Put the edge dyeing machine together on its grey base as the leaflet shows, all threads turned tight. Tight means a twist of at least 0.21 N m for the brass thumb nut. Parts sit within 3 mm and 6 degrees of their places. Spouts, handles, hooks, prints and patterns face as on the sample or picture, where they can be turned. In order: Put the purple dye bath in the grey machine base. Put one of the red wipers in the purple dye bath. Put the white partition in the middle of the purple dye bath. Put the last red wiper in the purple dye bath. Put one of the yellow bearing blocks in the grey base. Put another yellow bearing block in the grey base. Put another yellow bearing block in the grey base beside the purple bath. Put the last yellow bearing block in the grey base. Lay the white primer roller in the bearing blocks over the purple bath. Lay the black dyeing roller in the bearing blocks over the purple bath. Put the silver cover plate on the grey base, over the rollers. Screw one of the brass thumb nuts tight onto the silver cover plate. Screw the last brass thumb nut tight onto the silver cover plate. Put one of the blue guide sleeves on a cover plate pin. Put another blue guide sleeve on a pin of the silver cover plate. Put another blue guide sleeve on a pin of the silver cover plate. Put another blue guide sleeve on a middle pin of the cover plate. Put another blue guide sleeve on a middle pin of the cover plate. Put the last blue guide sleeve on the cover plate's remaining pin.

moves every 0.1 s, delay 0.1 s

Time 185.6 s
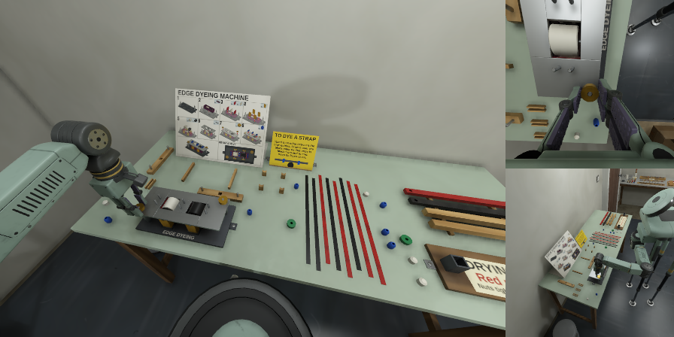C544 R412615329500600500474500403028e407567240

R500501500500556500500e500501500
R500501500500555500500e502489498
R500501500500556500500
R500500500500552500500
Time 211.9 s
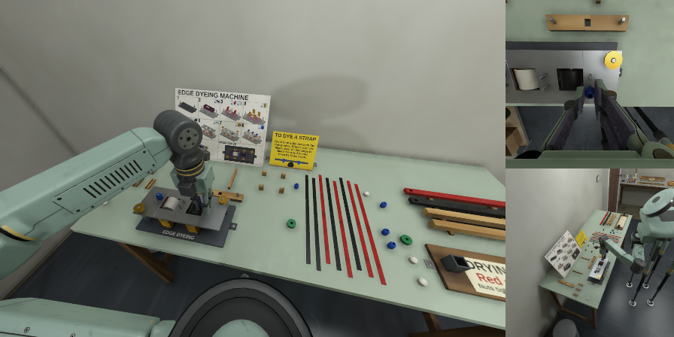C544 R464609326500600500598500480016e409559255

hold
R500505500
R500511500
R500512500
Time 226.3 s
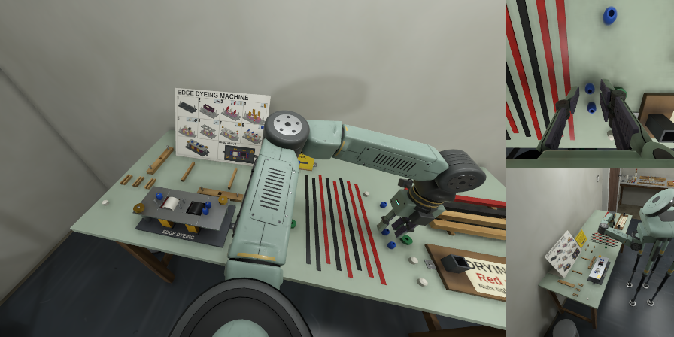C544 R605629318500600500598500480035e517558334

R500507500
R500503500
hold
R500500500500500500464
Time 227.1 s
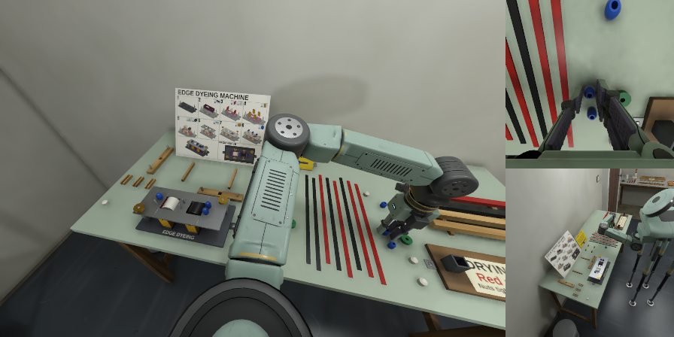C544 R605633318500600500598500480019e517560335

hold
hold
hold
hold
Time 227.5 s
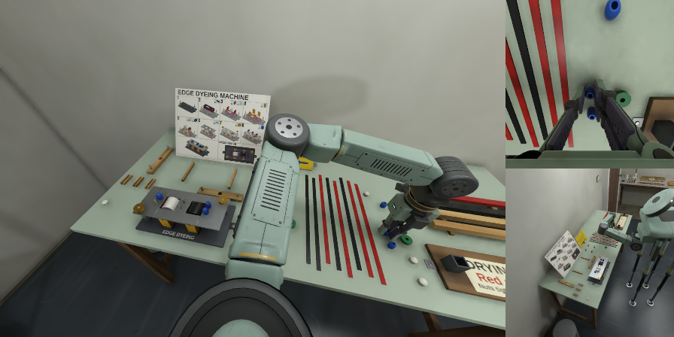C544 R605633318500600500598500480015e517560335

hold
R498490500
R494481501
R482479502
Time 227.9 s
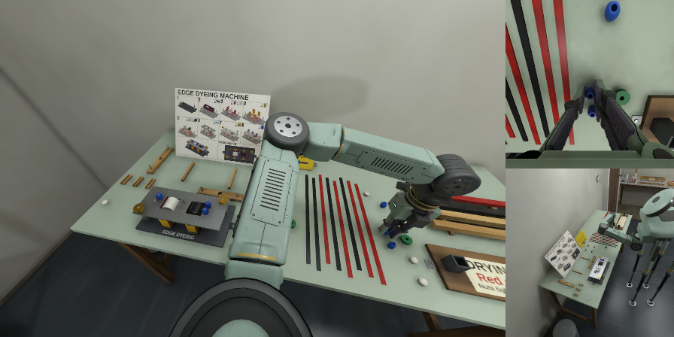C544 R605630318500600500598500480015e517559335

R468482503
R455486505
R449489505
R446491506
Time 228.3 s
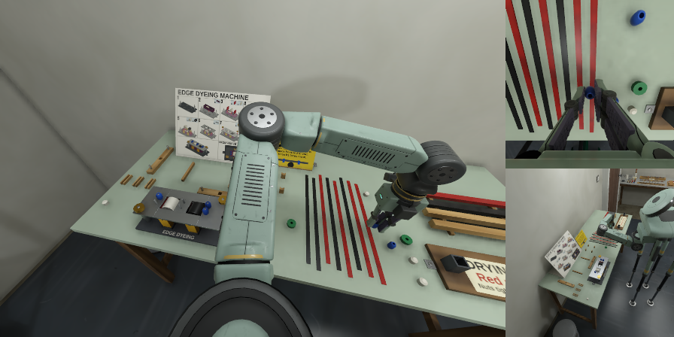C544 R590623319501600501598499480015e504554335

R447491506e446498496
R446491506
R447492505
R447492506
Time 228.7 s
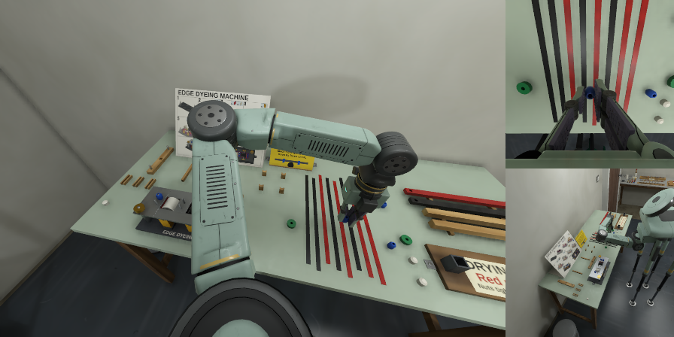C544 R567619322501600501598499480015e480552333

R447492506
R446492506
R446491505
R446491505
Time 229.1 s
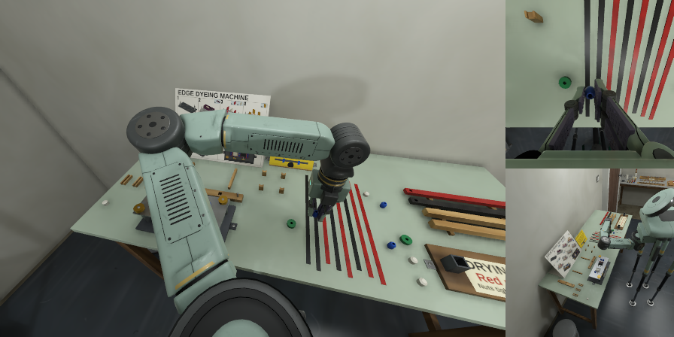C544 R544615324501600501598499480015e456551325

R447492506e453509467
R447492506e455511464
R447492506e461511462
R446491506
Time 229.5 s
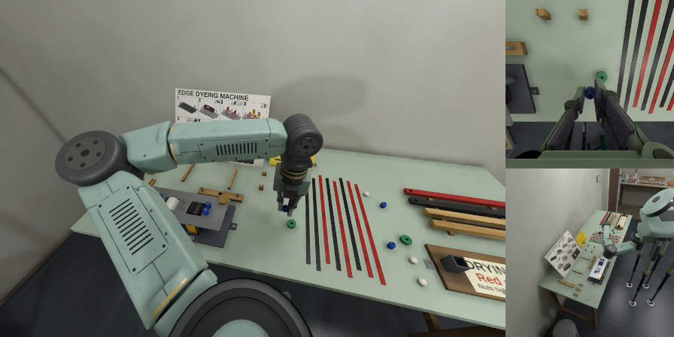C544 R521612327501600500598499480015e435555310

R446491506
R447491506
R448492506
R447492507e480501456
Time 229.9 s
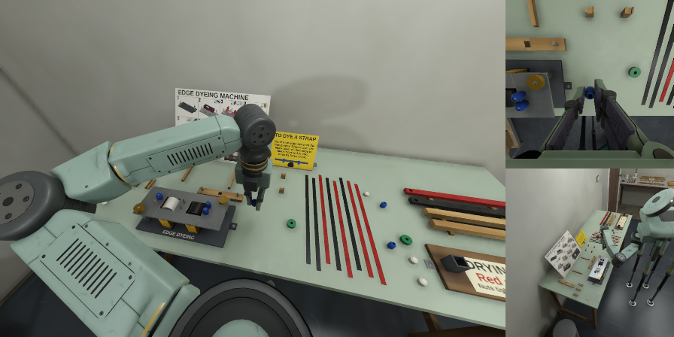C544 R498608329501600500598499480015e419560291

R446492506e484494454
R446491506e488494457
R446491506e492489458
R448492506e495490464
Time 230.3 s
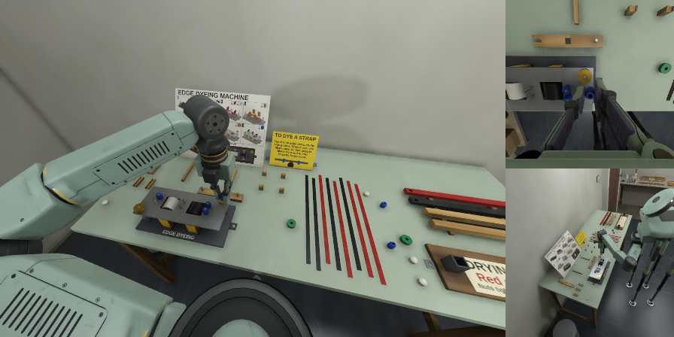C544 R475604332501600500598499480015e411559272

R447492506
R449494506e498496474
R452498505e501490477
R466504503e500496485
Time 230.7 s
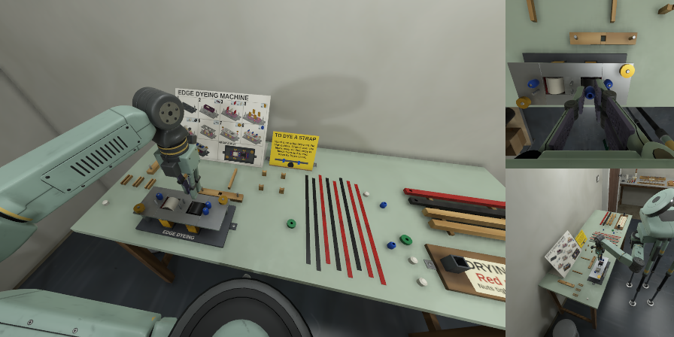C544 R452601334501600500598499480015e410557257

R478509503e499503492
R491512502
R498510501
R500506500
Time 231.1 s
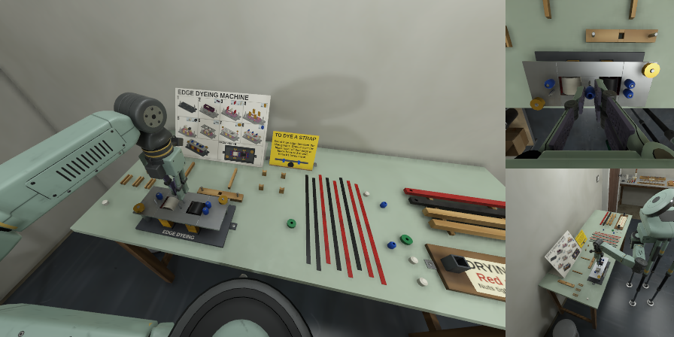C544 R444605335500600500598500480015e409557253

hold
hold
hold
R501503500
R501507501
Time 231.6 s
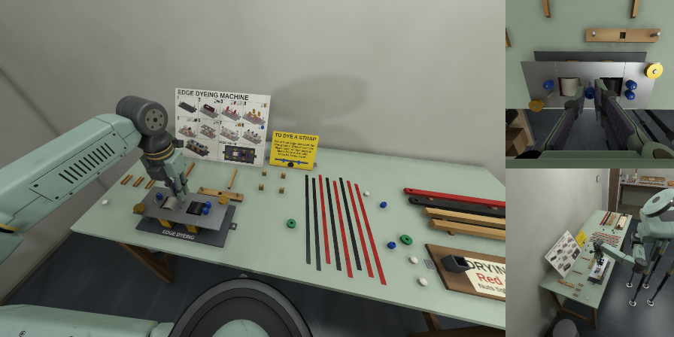C544 R444606335500600500598500480015e409558253

R500509501
R500508500
R500505500
hold
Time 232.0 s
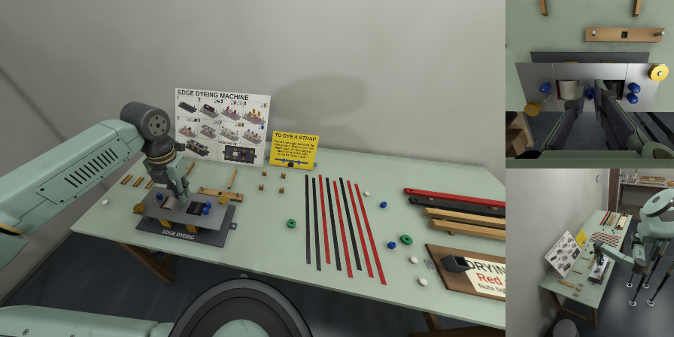C544 R445609336500600500598500480015e409559253

hold
hold
R500505500
R500510500
R500512500
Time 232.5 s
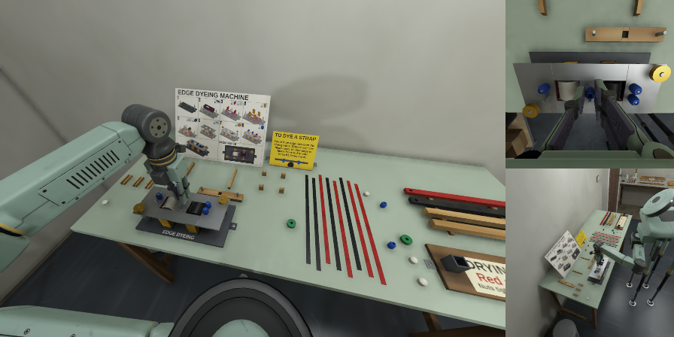C544 R445612336500600500598500480015e408560253

R500510500
R500506500
hold
hold
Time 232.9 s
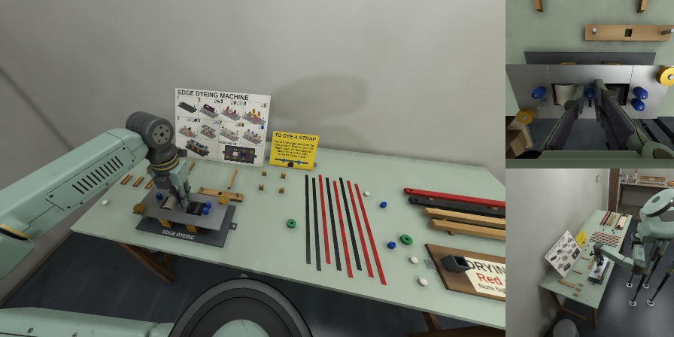C544 R444614336500600500598500480015e408562253

R500500500500500500510
R500500500500500500508
hold
hold
R500498500
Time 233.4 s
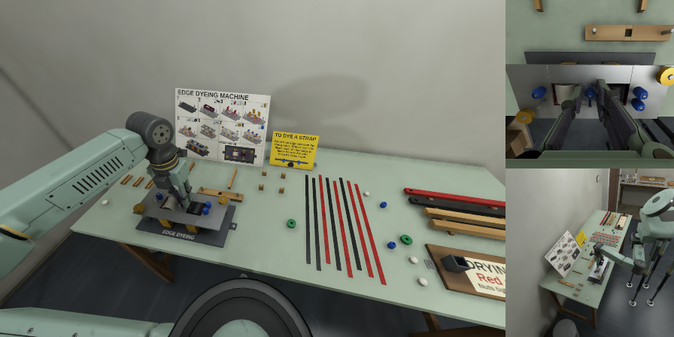C544 R444614336500600500598500480023e408562253

R500489500
R501480500500500500512
R509478498500501500500
R519483496500503500500
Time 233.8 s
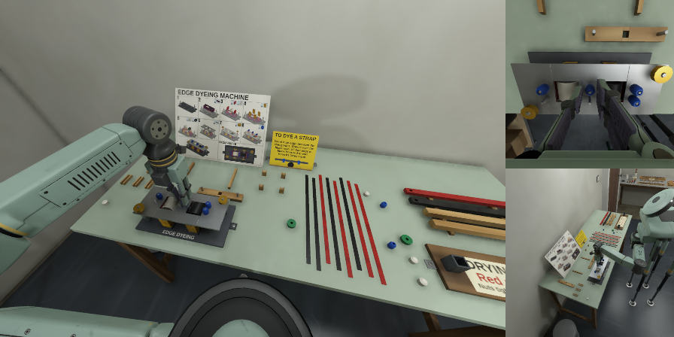C544 R445610336500600500598500480023e409559253

R534491494500504500500
R547497492500504500500
R555502491500505500500
R555504491499505500500
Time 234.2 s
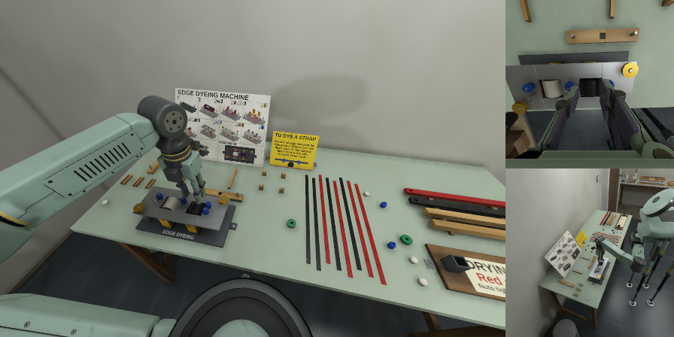C544 R458605333500600501597500475035e410555257

R555505491499505500500
R556505490500505499500
R556505490500505499500
R554504491500505499500
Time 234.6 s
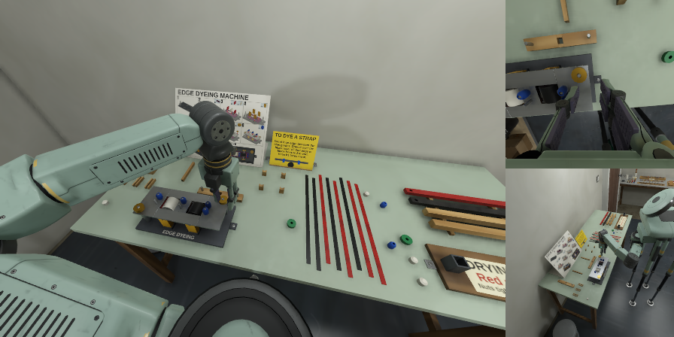C544 R482607329499600500595501468035e414550270

R555505491500505499500e518501548
R555505491500505499500e521509554
R555505491500505499500e528502552
R555505491500505499500e534503552
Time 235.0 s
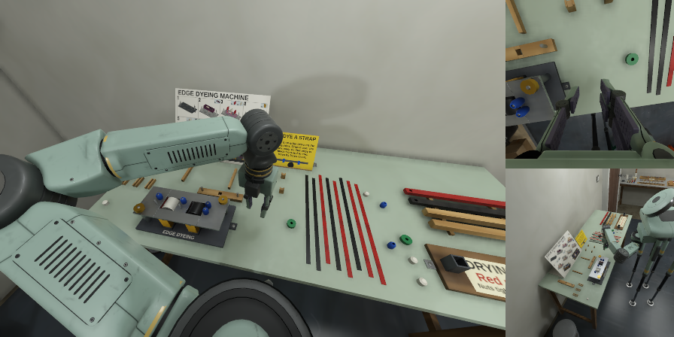C544 R506609325499600500592501461035e422549290

R554504490500505499500e539508552
R555505490500505499500e545502548
R555505491500505499500e548494540
R555504491500505499500e551502539
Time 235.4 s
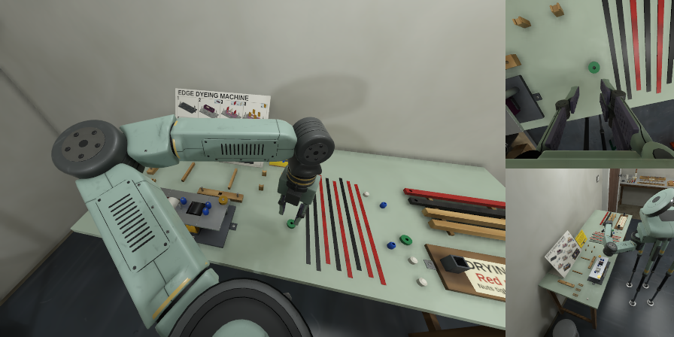C544 R529612320500600500589500454035e440550312

R556504491500506499500e556513540
R555505491500505500500e557508533
R555505491500505500500e558499524
R555504490500505499500e558497517
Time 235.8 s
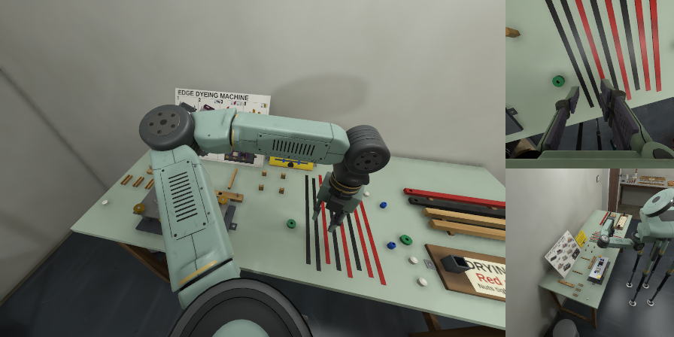C544 R553613316499600500585500447035e464551328

R555504490500505499500e557501514
R555504491500505499500
R556505492500505499500
R554505492501505499500
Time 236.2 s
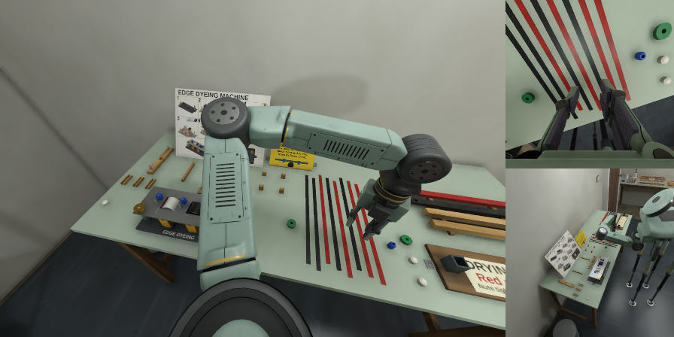C544 R577615312499600500581500441035e490551334

R551508491501505499500
R546511493500505499500
R532514496500504499500
R518516498
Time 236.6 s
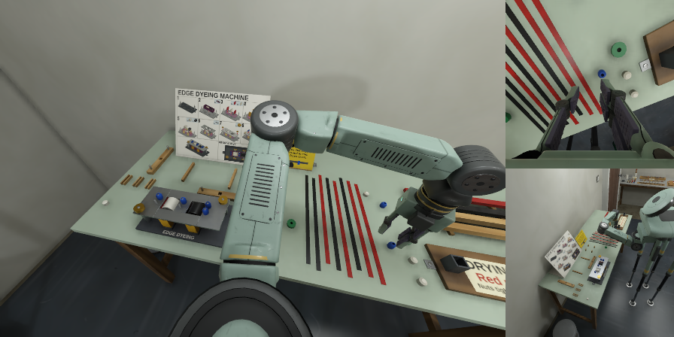C544 R599619308499600500576501435035e513553334

R506510500
hold
hold
hold
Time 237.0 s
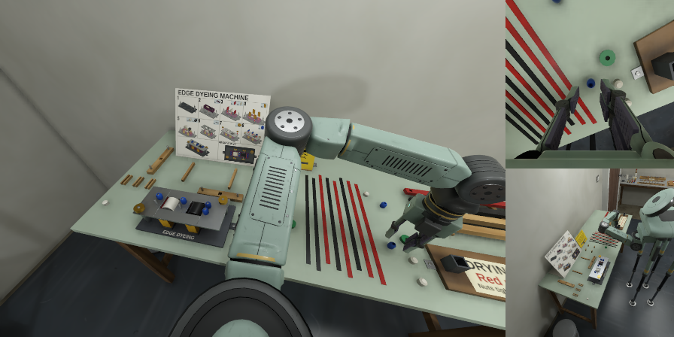C544 R604623307500600500575500434035e518555334

R501507500
R503514500
R502517500
R501516501
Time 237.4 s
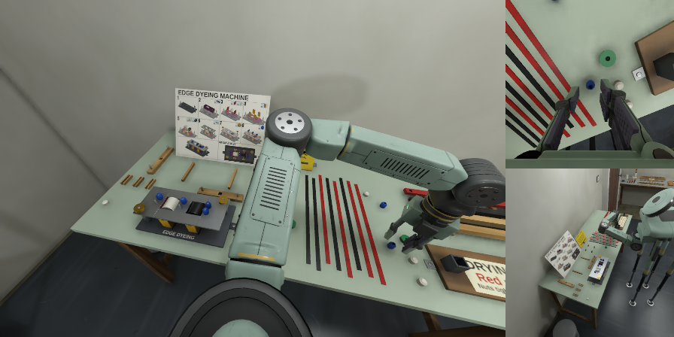C544 R604626307500600500575500434035e518557334

R500514500
R500512500
R500508500
hold
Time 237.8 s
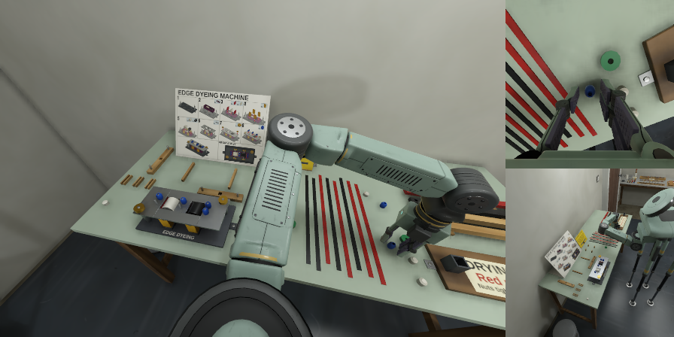C544 R604632307500600500575500434035e519560334

hold
R500499499500501500464
hold
R500500500
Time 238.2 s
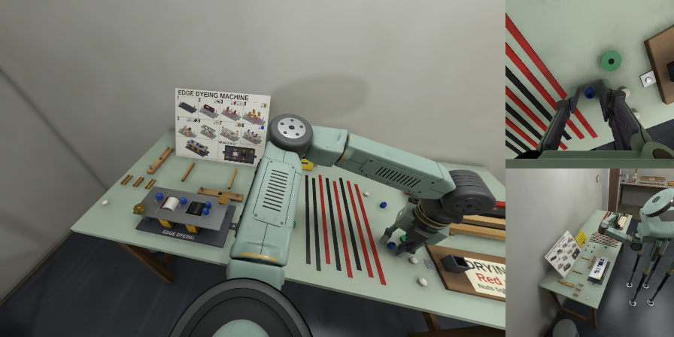C544 R604633307500600500574500433033e519560334

hold
hold
hold
hold
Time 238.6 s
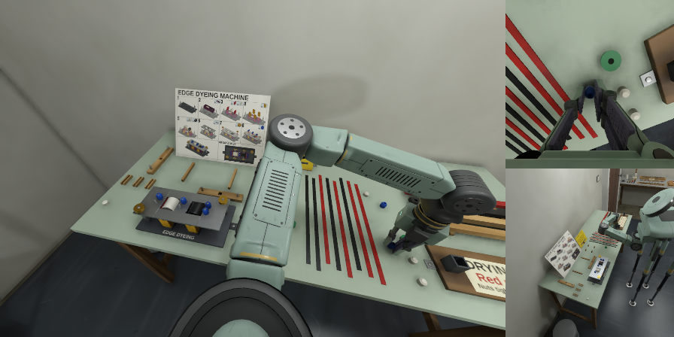C544 R604633307500600500574500433016e519560334

hold
hold
hold
R498491500
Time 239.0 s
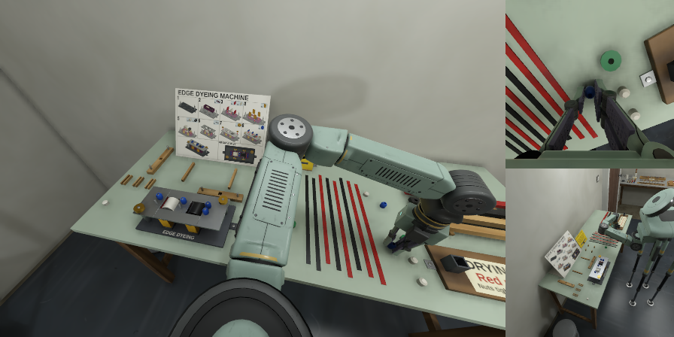C544 R604633307500600500574500433015e519560334

R495481501500499500500
R482478503
R467482505500498500500
R455485506
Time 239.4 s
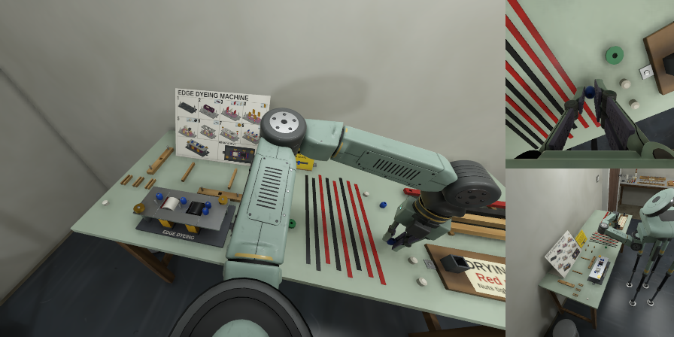C544 R599626308500600500575500434015e515557335

R449488507499498500500e446495503
R447491507499498501500
R445492508500497501500
R446492507
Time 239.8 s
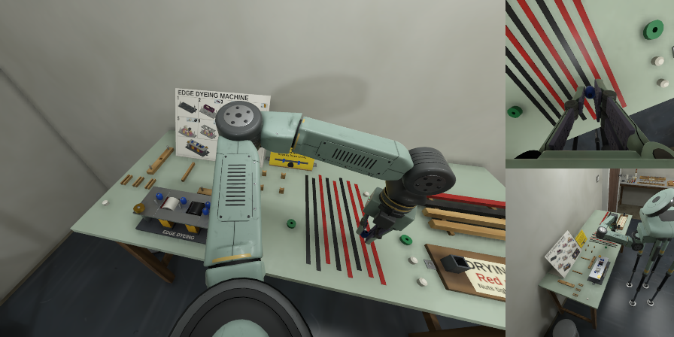C544 R577621311501600500577499436015e493553335

R446492507500498501500
R446492508499498501500
R447492508499498501500
R446492508499498501500e445507476
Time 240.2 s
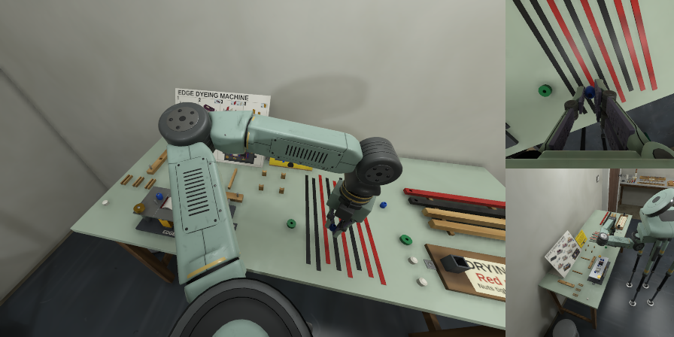C544 R555617314501600500579499439015e468552330

R445491507500498501500e444508471
R447491507500498501500e447508467
R446491508500498501500e449508462
R447492508500498501500e453511460
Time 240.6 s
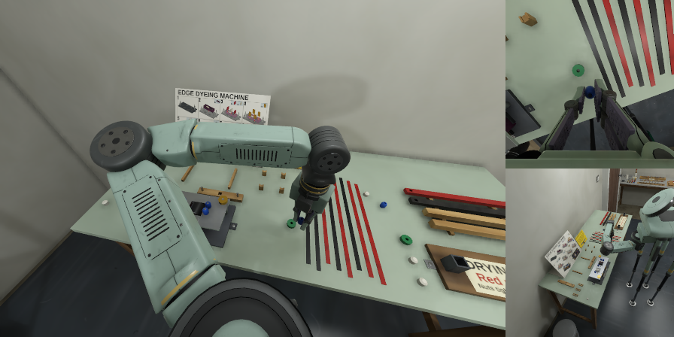C544 R531613318501600500581499441015e443555317

R447492508500497501500
R446492507
R447492507499498501500
R446491508499498501500e470504449
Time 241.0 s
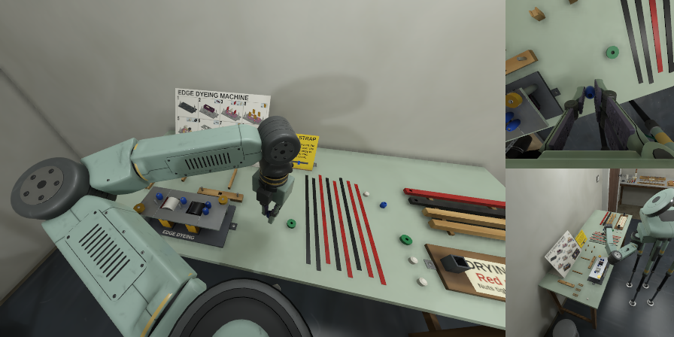C544 R509610321501600501583500444015e424560299

R446491509500498501500e476496447
R446491508500498501500e480496448
R446491508500497500500e486491448
R447492508e491491453
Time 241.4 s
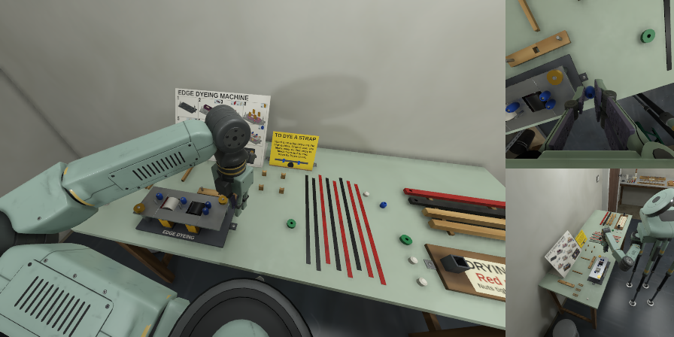C544 R486606324501600500585499447015e413561276

R446491508500498501500e495486455
R448492507500498501500e498489463
R446492508500498501500e497499470
R448494507500498501500e497505477
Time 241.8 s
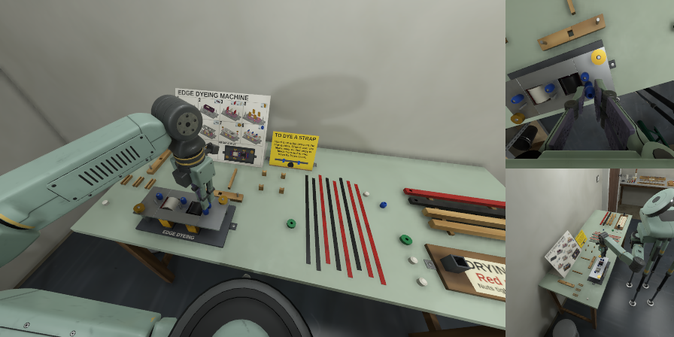C544 R462602327501600500586499449015e410556257

R453498507500498501500e502491479
R466504505500498501500e503489484
R479509503
R491512502
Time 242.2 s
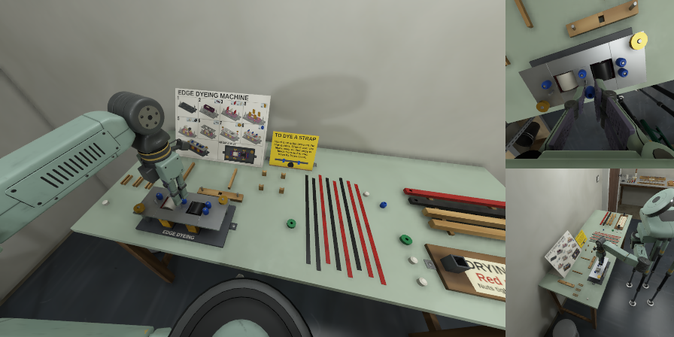C544 R445602330500600500588500452015e410555248

R497511501
hold
hold
R500500501
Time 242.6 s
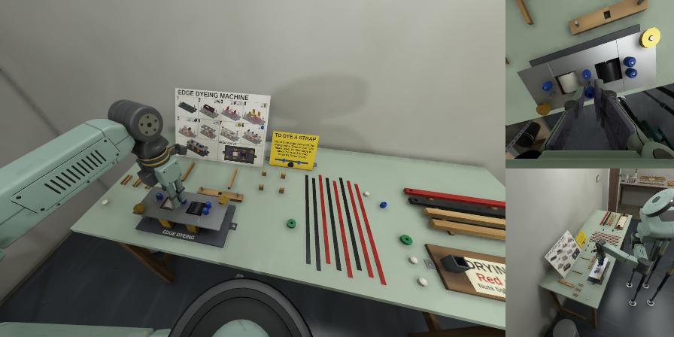C544 R443606330500600500588500452015e409557247

hold
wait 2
R500504500
R500508500
R500509500
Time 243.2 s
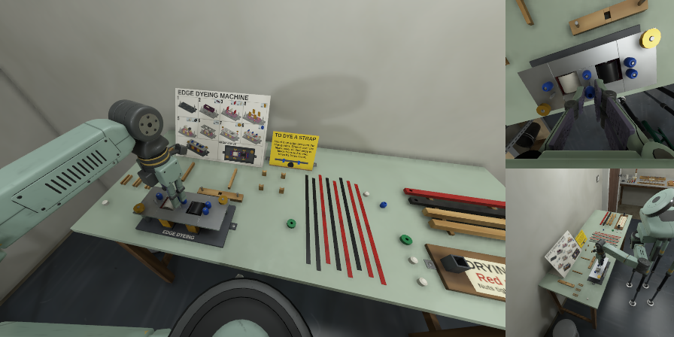C544 R443606330500600500588500452015e409557248

R500508500
R500505500
hold
hold
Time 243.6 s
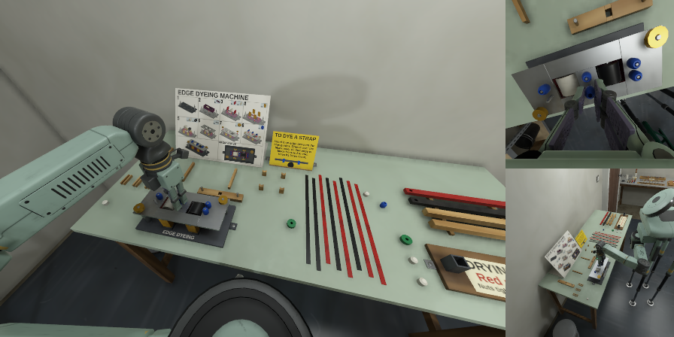C544 R443609330500600500588500452015e409559248

hold
R500505500
R500510500
R500512500
R501510500
